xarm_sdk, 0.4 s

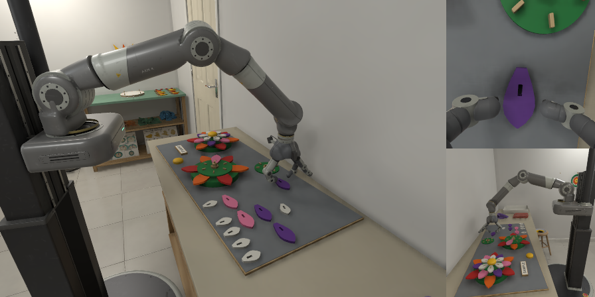R 742 82 38, 2 10 -100, 97 24 5, 45, tips 0 -36 158, 30 125 157, 0 33 160, -30 116 165. Base. Camera 362 -762 563, 15 91 -39, 98 -18 -3
arm.set_servo_cartesian([741.5, 82.0, 37.7, 177.4, -5.1, 104.4])
arm.set_gripper_position(254)
arm.move_thumb(0.0, -35.9, 158.0)
arm.move_index(30.3, 125.0, 156.5)
arm.move_middle(0.0, 32.9, 160.2)
arm.move_ring(-30.3, 115.8, 164.5)
base.move(0.0, 0.0, 0.0)

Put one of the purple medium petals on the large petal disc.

arm.set_servo_cartesian([742.2, 81.8, 22.0, 177.5, -5.1, 103.1])
arm.set_gripper_position(255)
arm.move_thumb(0.0, -36.6, 158.0)
arm.move_index(30.3, 125.5, 156.4)
arm.move_middle(0.0, 32.4, 160.1)
arm.move_ring(-30.3, 122.1, 159.6)
